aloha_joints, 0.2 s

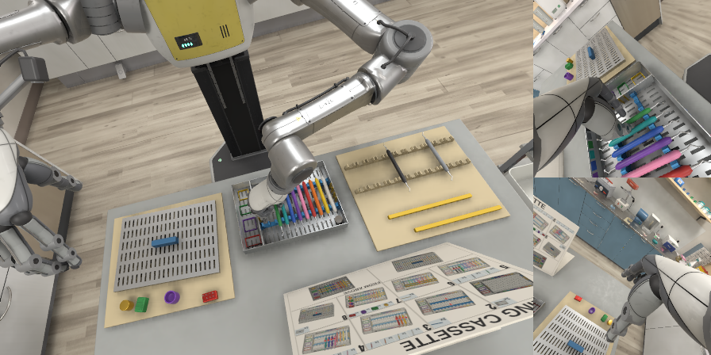R joints 92 64 -59 88 -103 84 -136, 680 -208 395, 0 0 -100, 100 0 0, 104, tips 9 -10 133, 25 112 135, 7 113 135, -11 113 131. L joints 63 45 -70 109 80 -62 -17, 578 67 34, 0 19 -98, -1 98 19, 6, tips 16 -34 135, 17 -67 135, 7 -47 78, -11 -44 71. Torso joints 752. Base. Camera 882 85 721, -50 -2 -87, 21 97 -15
[1.095, 0.782, -1.213, 1.894, 1.405, -1.084, -0.290, 0.06, 0.016, -0.034, 0.135, 0.017, -0.067, 0.135, 0.007, -0.047, 0.078, -0.011, -0.044, 0.071, 1.606, 1.120, -1.022, 1.529, -1.792, 1.473, -2.380, 1.00, 0.009, -0.010, 0.133, 0.025, 0.112, 0.135, 0.007, 0.113, 0.135, -0.011, 0.113, 0.131, 0.752, 0.000, 0.000, 0.000]

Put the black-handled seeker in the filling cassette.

[1.097, 0.783, -1.212, 1.895, 1.407, -1.085, -0.290, 0.06, 0.016, -0.035, 0.135, 0.017, -0.066, 0.135, 0.007, -0.047, 0.080, -0.011, -0.043, 0.071, 1.606, 1.120, -1.022, 1.529, -1.792, 1.473, -2.380, 1.00, 0.009, -0.010, 0.133, 0.025, 0.112, 0.135, 0.007, 0.113, 0.135, -0.011, 0.113, 0.131, 0.752, 0.000, 0.000, 0.000]
